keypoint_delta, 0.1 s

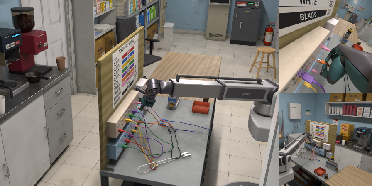R 27 849 1719, -34 94 1, 21 6 98, 0, tips 18 37 105, 19 56 104, 7 32 69, -8 29 63, -17 31 56. Base. Camera 1028, 1 40 92, 100 -2 0

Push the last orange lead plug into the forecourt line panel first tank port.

R487492503524508490526509498t500509494i502492495m500500500r500501499l500500501
